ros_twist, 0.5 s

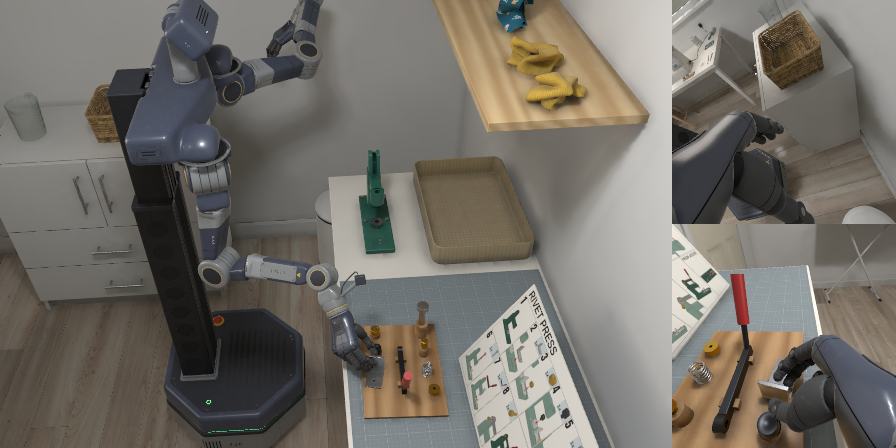R 458 -486 41, 63 -15 -77, -24 -97 0, 20, tips 15 29 124, 24 64 125, 6 65 125, -10 40 66, -21 39 60. L 254 696 287, 5 13 -99, 98 17 7, 96, tips 15 12 123, 21 -106 124, 4 -106 125, -13 -107 122, -28 -104 102. Base. Camera 360 -1492 1359, 2 76 -65, 100 -5 -3

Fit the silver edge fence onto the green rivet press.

right_twist: {linear: {x: 0.000, y: 0.000, z: 0.000}, angular: {x: 0.00, y: 0.00, z: 0.00}}
right_gripper: {position: 0.008}
right_thumb: {thumb_x: 0.000, thumb_y: 0.013, thumb_z: 0.000}
right_index: {index_x: 0.000, index_y: -0.013, index_z: 0.000}
right_middle: {middle_x: 0.000, middle_y: -0.016, middle_z: 0.000}
right_ring: {ring_x: 0.000, ring_y: 0.000, ring_z: 0.000}
right_little: {little_x: 0.000, little_y: 0.000, little_z: 0.000}
left_twist: {linear: {x: 0.000, y: 0.000, z: 0.000}, angular: {x: 0.00, y: 0.00, z: 0.00}}
left_gripper: {position: 0.096}
left_thumb: {thumb_x: 0.000, thumb_y: 0.000, thumb_z: 0.000}
left_index: {index_x: 0.000, index_y: 0.000, index_z: 0.000}
left_middle: {middle_x: 0.000, middle_y: 0.000, middle_z: 0.000}
left_ring: {ring_x: 0.000, ring_y: 0.000, ring_z: 0.000}
left_little: {little_x: 0.000, little_y: 0.000, little_z: 0.000}
cmd_vel: {linear: {x: 0.000, y: 0.000}, angular: {z: 0.000}}
